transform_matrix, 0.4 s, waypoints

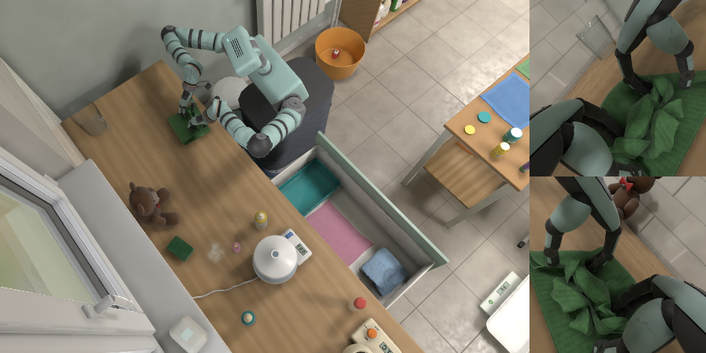R 482 -100 287, 5 12 -99, 94 33 9, 36, tips 13 15 104, 17 64 105, 3 64 106. L 488 -8 287, 4 -12 -99, -91 41 -9, 36, tips 13 -15 104, 18 -63 105, 4 -64 105. Base. Camera 732 912 1883, -20 -32 -93, -82 57 -1
right matrix: -0.338 0.940 0.048 0.482 0.936 0.331 0.121 -0.100 0.098 0.086 -0.991 0.287; gripper: 0.036; thumb: 0.013 0.015 0.104; index: 0.017 0.064 0.105; middle: 0.003 0.064 0.106
left matrix: -0.416 -0.908 0.040 0.488 -0.905 0.409 -0.121 -0.008 0.094 -0.086 -0.992 0.287; gripper: 0.036; thumb: 0.013 -0.015 0.104; index: 0.018 -0.063 0.105; middle: 0.004 -0.064 0.105
base: 0.000 0.000 0.000

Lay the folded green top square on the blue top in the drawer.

right matrix: -0.353 0.935 0.027 0.468 0.930 0.348 0.120 -0.104 0.103 0.067 -0.992 0.307; index: 0.018 0.064 0.105
left matrix: -0.430 -0.903 0.018 0.473 -0.897 0.425 -0.122 -0.004 0.103 -0.068 -0.992 0.306; middle: 0.003 -0.064 0.106
